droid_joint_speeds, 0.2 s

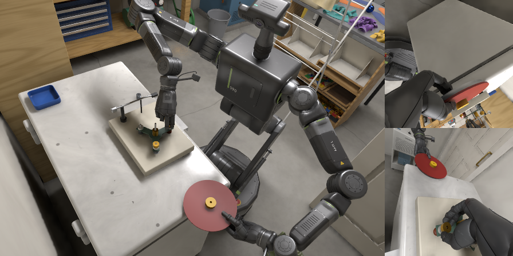R joints 132 56 -120 136 -101 47 -136, 383 -127 948, 0 0 -100, 75 66 0, 16, tips 15 30 125, 24 61 126, 6 62 125, -10 42 56, -22 42 51. L joints 57 62 -66 75 146 -71 81, 491 253 856, 4 -97 24, -1 24 97, 10, tips 15 -35 124, 24 -60 125, 6 -60 125, -10 -43 56, -22 -41 51. Torso joints 224. Base. Camera 914 362 1756, -54 -38 -75, -67 74 10

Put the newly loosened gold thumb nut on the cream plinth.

[0.01, 0.01, 0.01, 0.00, 0.02, 0.01, -0.01, 0.98, 0.000, 0.000, 0.000, -0.002, -0.005, -0.005, 0.000, 0.000, 0.000, 0.000, 0.000, 0.000, 0.000, 0.000, 0.000, 0.00, 0.00, 0.00, 0.00, 0.00, 0.00, 0.00, 1.00, 0.000, 0.000, 0.000, 0.000, 0.000, 0.000, 0.000, 0.000, 0.000, 0.000, 0.000, 0.000, 0.000, 0.000, 0.000, 0.000, 0.000, 0.000, 0.00]
